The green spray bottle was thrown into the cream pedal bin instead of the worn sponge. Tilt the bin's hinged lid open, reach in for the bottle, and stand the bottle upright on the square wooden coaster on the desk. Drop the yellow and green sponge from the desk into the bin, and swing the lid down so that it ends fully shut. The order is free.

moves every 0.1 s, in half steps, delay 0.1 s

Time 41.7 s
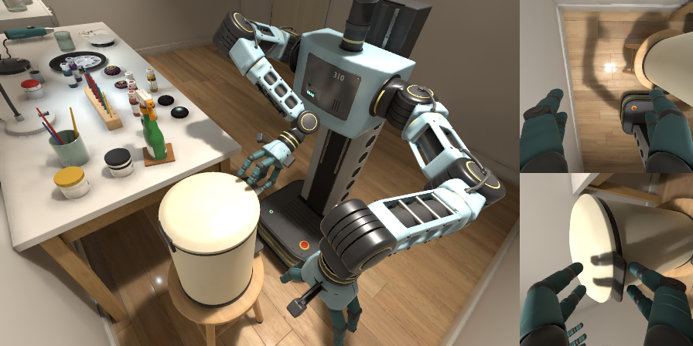C545 R505631373436550442537587534064t519459631i519539631m481540631r481460631e489561442 L536623293500600500437500578112t519566631i519434631m481434631r481566631e601584331

R552440547516500481500
R549420543520500475500
R545408539525500469500
R541404536527500468500
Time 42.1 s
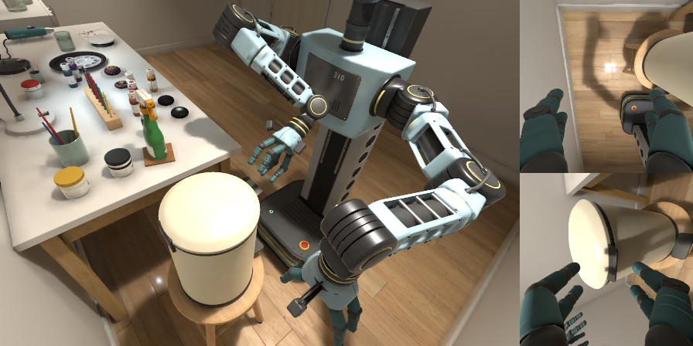C545 R513624379441559445544581540069t519457631i519543631m481543631r481457631e488556445 L536623293500600500437500578112t519566631i519434631m481434631r481566631e601584331

R536418531523500472500
R526436524517500478500
R516462515510500488500
R507480508
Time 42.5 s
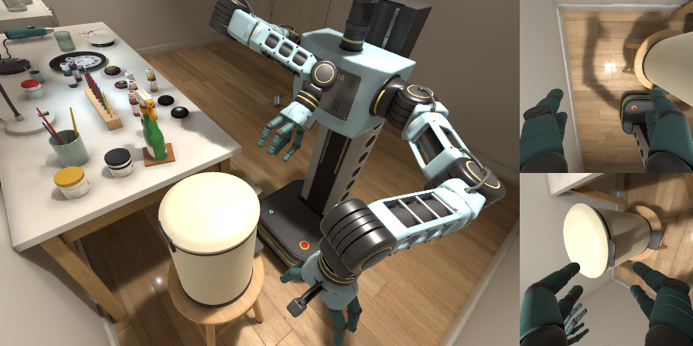C545 R519611384451574454556567549069t519457631i519543631m481543631r481457631e484552451 L536623293500600500437500578112t519566631i519434631m481434631r481566631e600584331

hold
hold
hold
hold
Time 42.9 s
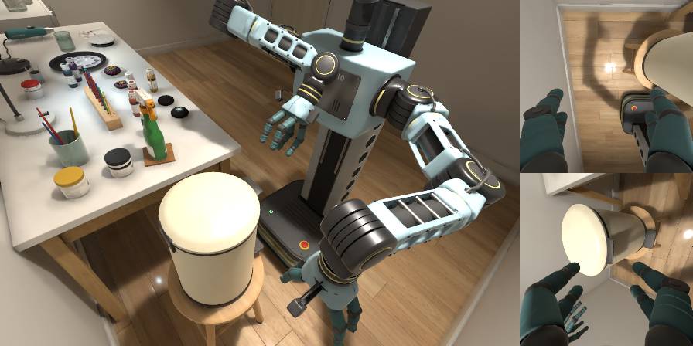C545 R520608385453576455557565550069t519457631i519543631m481543631r481457631e484552452 L536623293500600500437500578112t519566631i519434631m481434631r481566631e601584331

hold
hold
hold
hold
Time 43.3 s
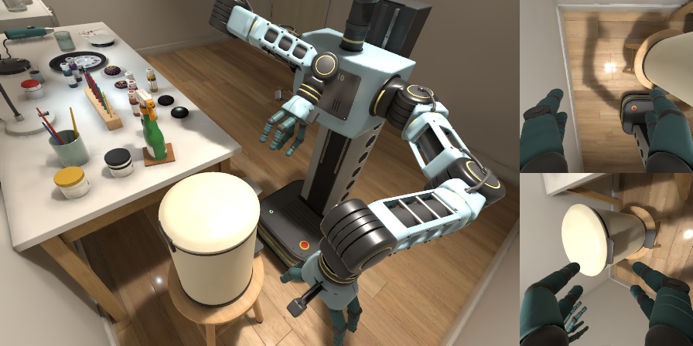C545 R520608385453576455557565550069t519457631i519543631m481543631r481457631e484552452 L536623293500600500437500578112t519566631i519434631m481434631r481566631e601584331

hold
hold
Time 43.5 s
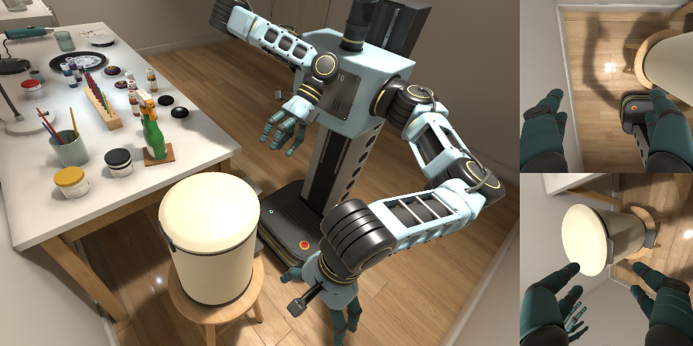C545 R520608385453576455557565550069t519457631i519543631m481543631r481457631e484552452 L536623293500600500437500578112t519566631i519434631m481434631r481566631e601584331

hold
hold
hold
hold
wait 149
done
